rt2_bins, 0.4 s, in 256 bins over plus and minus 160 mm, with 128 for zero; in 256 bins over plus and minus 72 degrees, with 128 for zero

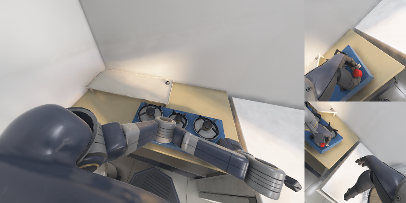R 319 -451 225, 0 0 -100, 94 34 0, 96, tips 15 -12 123, 21 106 124, 4 106 125, -13 107 122, -28 104 102. L 365 -210 83, 0 0 -100, -100 -7 0, 21, tips 16 -29 123, 24 -66 125, 6 -65 125, -10 -40 64, -21 -40 57. Base. Head 28 50. Camera 100 32 610, 57 30 -77, 47 -88 0

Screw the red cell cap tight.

0 128 128 128 128 128 128 0 128 128 128 128 128 128 128 128 128 128 128 128 128 128 128 128 128 128 128 128 52 239 128 130 130 128 127 129 128 127 129 128 128 125 129 127 127 128 128 128 128 128
